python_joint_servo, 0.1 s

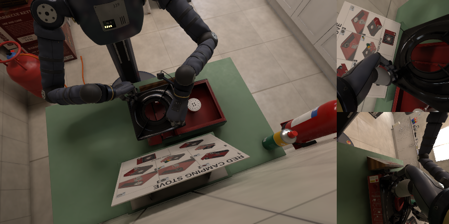R joints 35 29 -32 116 85 -91 -76, 419 -53 169, 31 30 -90, -62 78 5, 0, tips 15 40 124, 23 53 125, 6 53 125, -10 43 56, -22 42 51. L joints 58 28 -52 96 52 -78 -4, 598 84 177, 13 16 -98, -61 79 5, 0, tips 16 -38 124, 24 -51 125, 7 -51 125, -10 -42 56, -22 -41 51. Torso joints 712. Base. Camera 821 -62 902, -35 16 -92, 41 91 1
right.servo_j([0.608, 0.506, -0.555, 2.027, 1.482, -1.582, -1.327])
right.gripper.move(0.000)
right.move_thumb(0.015, 0.040, 0.124)
right.move_index(0.023, 0.053, 0.125)
right.move_middle(0.006, 0.053, 0.125)
right.move_ring(-0.010, 0.043, 0.056)
right.move_little(-0.022, 0.042, 0.051)
left.servo_j([1.015, 0.485, -0.900, 1.676, 0.914, -1.360, -0.076])
left.gripper.move(0.000)
left.move_thumb(0.016, -0.038, 0.124)
left.move_index(0.024, -0.051, 0.125)
left.move_middle(0.007, -0.051, 0.125)
left.move_ring(-0.010, -0.042, 0.056)
left.move_little(-0.022, -0.041, 0.051)
torso.move(0.712)
base.move(0.000, 0.000, 0.000)

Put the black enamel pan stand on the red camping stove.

right.servo_j([0.665, 0.396, -0.643, 1.974, 1.393, -1.553, -1.266])
right.move_thumb(0.017, 0.054, 0.118)
right.move_index(0.022, 0.047, 0.122)
right.move_middle(0.005, 0.044, 0.120)
right.move_ring(-0.010, 0.044, 0.056)
right.move_little(-0.021, 0.042, 0.051)
left.servo_j([0.989, 0.582, -0.848, 1.670, 0.996, -1.326, -0.180])
left.move_thumb(0.017, -0.054, 0.118)
left.move_index(0.022, -0.044, 0.122)
left.move_middle(0.005, -0.044, 0.121)
left.move_ring(-0.011, -0.042, 0.057)
left.move_little(-0.021, -0.040, 0.052)
